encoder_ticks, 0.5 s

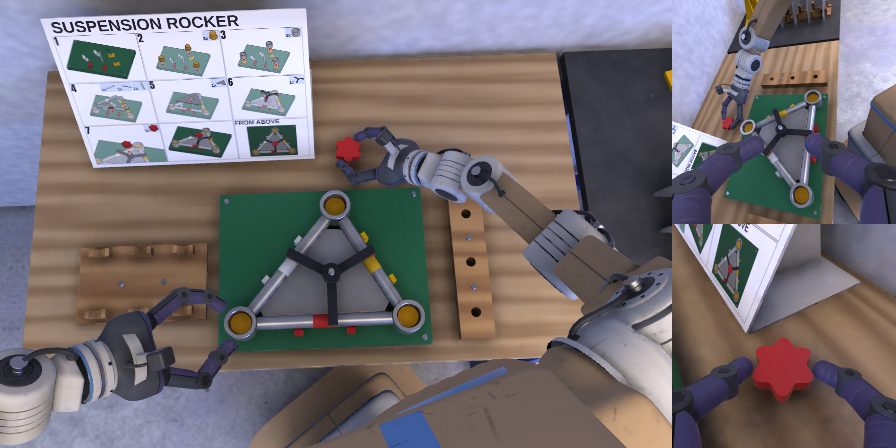R joints 15 20 -10 44 -23 5 100, 505 -332 31, 77 27 -57, 33 -94 0, 48, tips 0 -33 146, 0 31 146. L joints 61 31 -48 113 -77 9 134, 316 31 383, -15 -76 -63, -89 39 -26, 32, tips 0 25 146, 0 -24 147. Torso joints 743. Base. Camera 152 -15 1159, 22 -17 -96, -62 -78 0
2215,2279,1929,2545,1781,2100,3180,48,0,-33,146,0,31,146,2736,2402,1497,3334,1173,2151,3575,32,0,25,146,0,-24,147,743,0,0,2048

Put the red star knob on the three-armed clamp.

2229,2274,1923,2519,1784,2109,3174,44,0,-30,147,0,31,147,2736,2402,1497,3335,1173,2151,3575,32,0,25,146,0,-24,147,743,0,0,2048
